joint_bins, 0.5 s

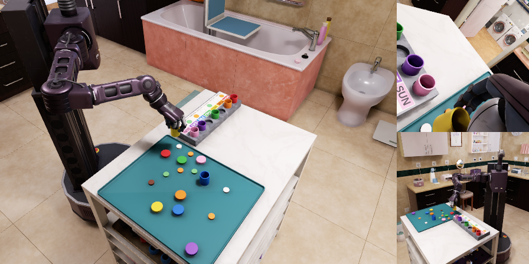R joints 88 94 -93 115 -122 61 -125, 421 -441 114, 0 0 -100, 90 -43 0, 28, tips 13 16 105, 20 57 105, 5 56 105, -8 34 50, -17 33 45. Torso joints 627. Base. Camera 365 -1249 823, 13 73 -67, 99 -16 1

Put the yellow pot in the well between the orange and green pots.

127 52 131 89 119 147 157 42 129 130 128 128 128 128 128 127 128 128 129 127 128 129 127 130 128 128 128
